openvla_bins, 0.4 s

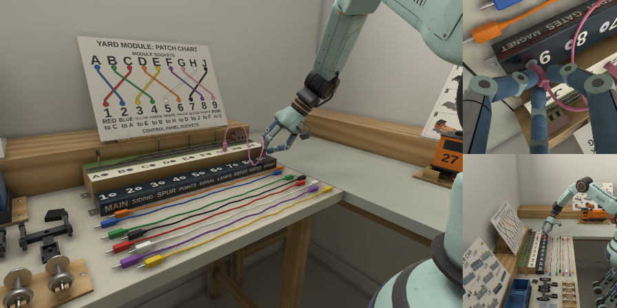R 114 -19 861, -58 74 35, -81 -58 -10, 14, tips 0 -11 145, 16 7 146, -15 6 147. Base. Camera 326, 4 -94 -33

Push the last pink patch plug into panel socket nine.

125 121 126 119 146 78 32 128 126 129 126 128 128 129 128 128 128 128 128
